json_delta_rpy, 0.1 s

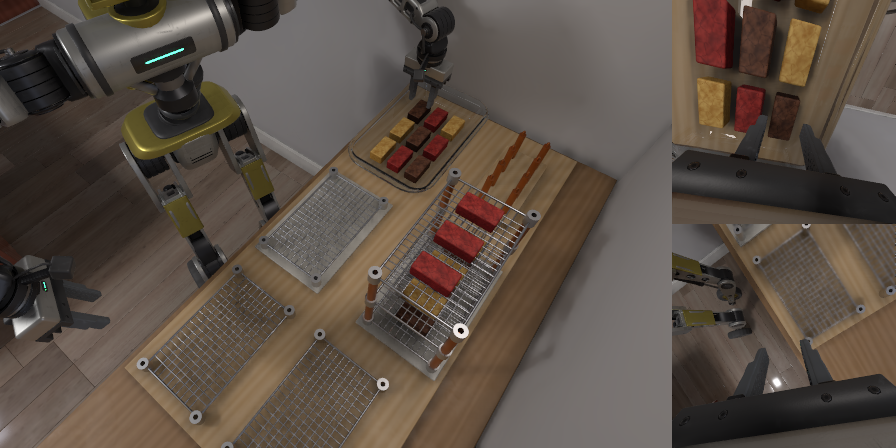R 428 -301 205, 1 34 -94, 100 -4 0, 42. L 249 557 78, 0 0 -100, -95 -30 0, 44. Base. Camera 840 -101 828, -44 28 -85, 56 83 -1

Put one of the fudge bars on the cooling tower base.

{"left": {"position": {"x": -0.3, "y": 1.4, "z": -5.0}}}
